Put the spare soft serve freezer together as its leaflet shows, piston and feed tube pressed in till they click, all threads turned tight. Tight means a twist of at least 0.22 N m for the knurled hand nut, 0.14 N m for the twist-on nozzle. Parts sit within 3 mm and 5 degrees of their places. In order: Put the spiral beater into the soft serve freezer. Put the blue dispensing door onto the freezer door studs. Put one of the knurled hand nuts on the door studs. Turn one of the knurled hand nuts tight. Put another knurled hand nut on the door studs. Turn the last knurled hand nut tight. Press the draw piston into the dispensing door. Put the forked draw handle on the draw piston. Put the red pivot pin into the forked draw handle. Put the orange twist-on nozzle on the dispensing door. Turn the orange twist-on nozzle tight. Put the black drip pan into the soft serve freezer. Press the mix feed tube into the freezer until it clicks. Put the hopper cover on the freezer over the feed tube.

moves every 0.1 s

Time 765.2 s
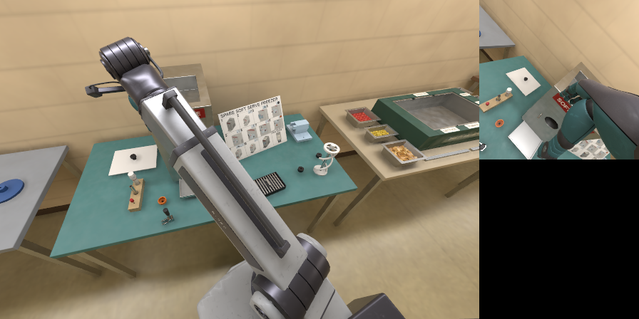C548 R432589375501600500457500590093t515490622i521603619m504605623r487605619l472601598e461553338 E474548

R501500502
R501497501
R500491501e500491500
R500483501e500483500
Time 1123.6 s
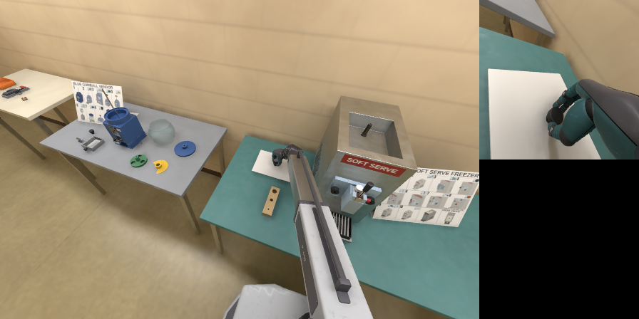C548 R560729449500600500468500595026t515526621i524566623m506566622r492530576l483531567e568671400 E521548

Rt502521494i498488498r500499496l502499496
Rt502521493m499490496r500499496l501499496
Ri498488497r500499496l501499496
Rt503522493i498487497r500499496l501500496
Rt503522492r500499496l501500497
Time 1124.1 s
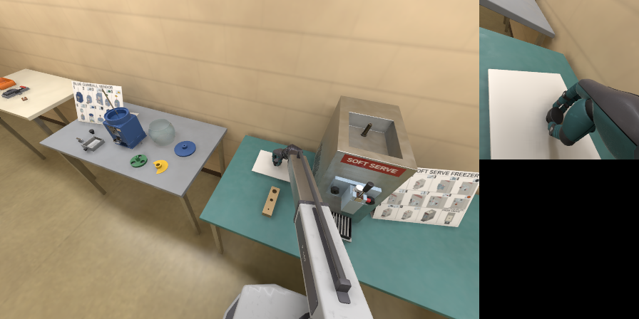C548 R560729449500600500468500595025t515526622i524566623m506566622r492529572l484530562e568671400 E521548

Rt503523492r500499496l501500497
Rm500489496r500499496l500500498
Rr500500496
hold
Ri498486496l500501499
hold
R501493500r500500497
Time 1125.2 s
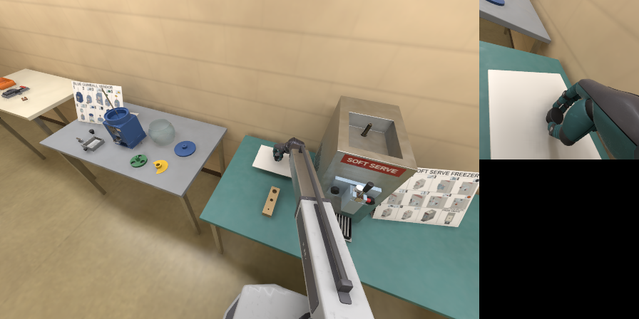C548 R560716450500600501468499595025t515526622i524566623m506566622r492528564l483531557e568661400 E521548

R503450514505500499500
R504447518506500499500
R504445519506501500500
R505446517507501500500
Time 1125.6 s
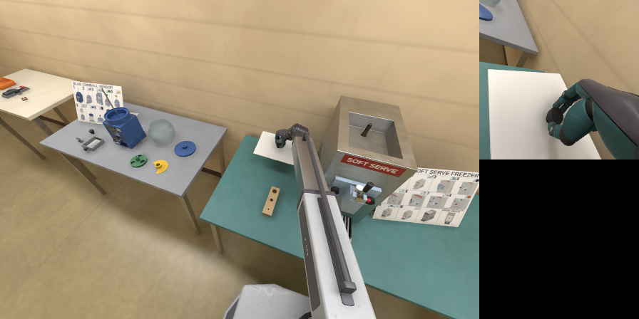C548 R561694458501600509469492595025t515526622i524566623m506566622r492528564l483531557e569644403 E521548

R505446514507501499500
R506445512506501499500
R506444511506501500500
R507444509506501500500
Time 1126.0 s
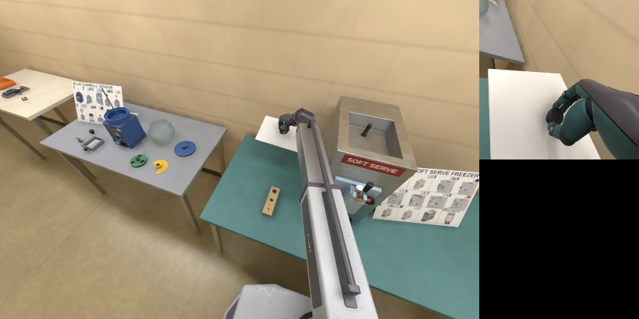C548 R563671463502598518470483594025t515526622i524566623m506566622r492528564l483531557e570627404 E521548

R507444507506502500500
R508444505505502500500
R508444503505502500500
R510443500505503500500
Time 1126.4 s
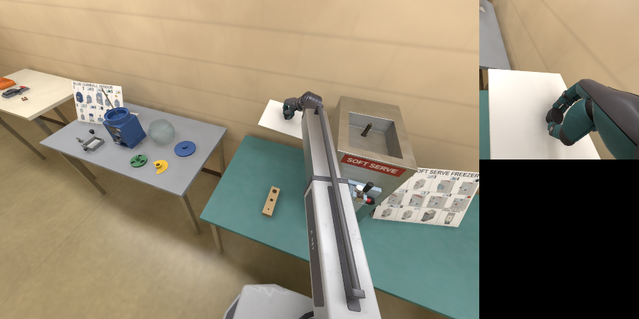C548 R566647466503597525472477593025t515526622i524566623m506566622r492528564l483531557e571609404 E521548

R511444498504504500500
R513444496504505500500
R514445493503505501500
R516446489502506501500
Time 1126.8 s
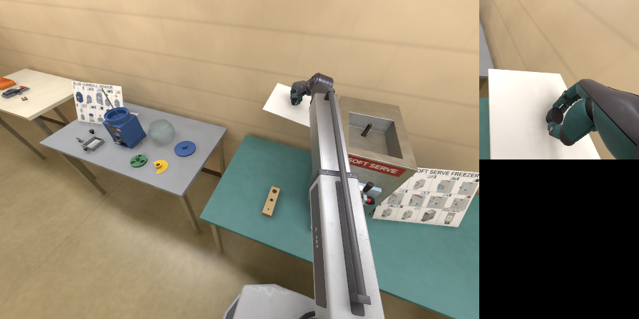C548 R570627464505596529478473594025t515526622i524566623m506566622r492528564l483531557e573590400 E521548

R518447486502507501500
R522450482501509502500
R526453479499511503500t504524491m500490496r499501498
R529459475498513503500
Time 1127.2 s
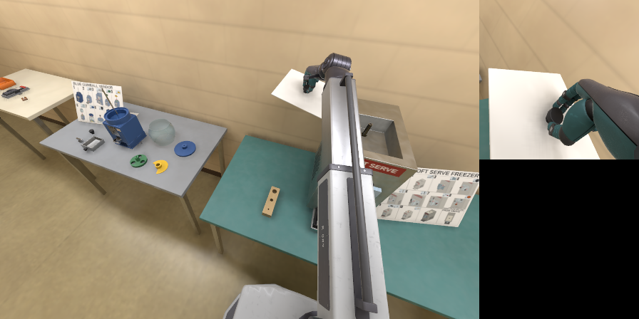C548 R579607457506595529491471595025t515526622i524566623m506566622r492528564l483531557e577573393 E521548

R532465471497515504500
R535473469496517505500
R535482469495518505500
R534490470494519504500
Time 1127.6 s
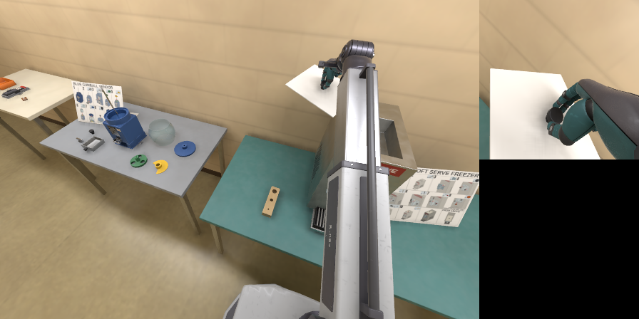C548 R594595443505597522519477596025t516526622i524566623m507566622r492529564l483531556e583562383 E521548

R533495471494519504500
R532499472494518504500
R531503473495518504500
R531505473495519504500
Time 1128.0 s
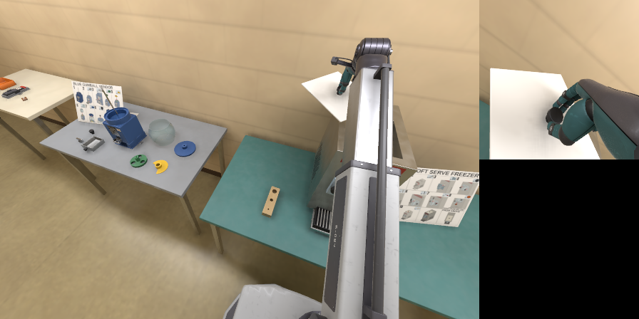C548 R605595432504599514542485590025t516526622i524566623m507566622r492529564l483531556e588558376 E521548

R530506473495519504500
R529508473495519503500
R528509473495519503500
R527510473496519503500
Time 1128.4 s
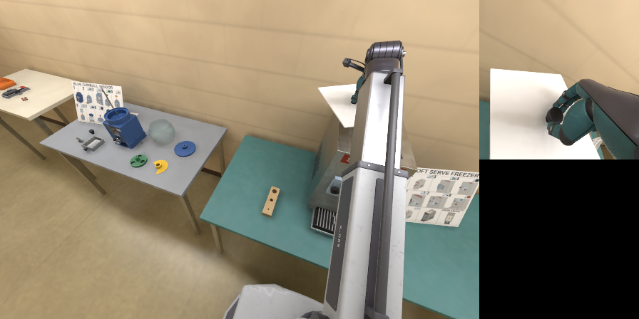C548 R617598420501600508566493575025t516526622i524566623m507566622r492529564l483531556e593559371 E521548

R527511473496519502500
R526511473496519501500t502523492
R525511473496519501500
R524511472497519501500
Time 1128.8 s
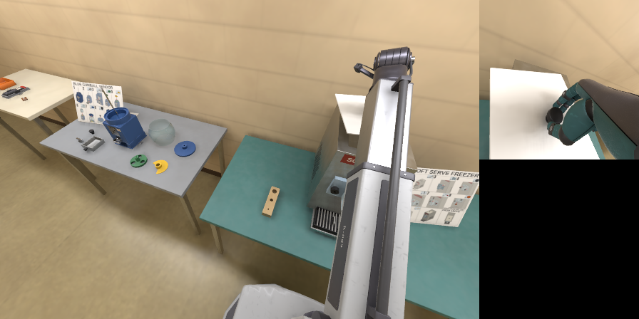C548 R627602408500600503584498555025t516526622i524566623m507566622r492529564l483531556e597562367 E521548

R524511472497520501500
R519515477497517500500
R513521485498511500500
R507521492499505500500
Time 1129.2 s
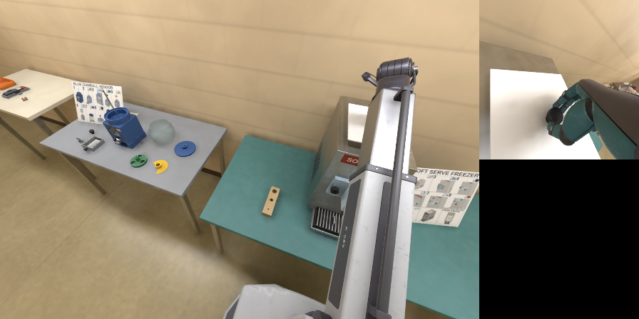C548 R635610398500600500594500533025t516526622i524566623m507566622r492529564l483531556e600567364 E521548

R503511497499502500500
hold
hold
hold
